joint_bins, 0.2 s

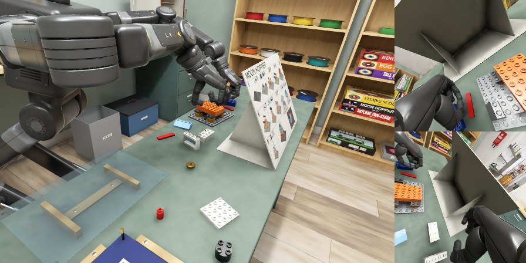R joints 107 42 -95 114 62 -71 67, 532 -101 897, 1 -1 -100, 98 20 0, 24, tips 17 19 106, 16 74 108, 6 43 74, -10 40 66, -22 39 59. L joints 110 44 -117 85 88 -35 18, 637 226 806, 0 0 -100, -89 45 0, 0, tips 17 -40 106, 19 -51 107, 7 -44 71, -10 -40 62, -21 -39 56. Torso joints 189. Base. Camera 492 -760 1173, 1 87 -49, 100 3 8

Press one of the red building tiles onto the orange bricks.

128 128 128 128 128 128 128 65 128 128 128 128 128 128 128 128 128 128 128 128 128 128 128 128 128 128 128 128 128 128 1 128 128 128 128 128 128 128 128 127 128 128 128 128 127 127 128 128 128 128
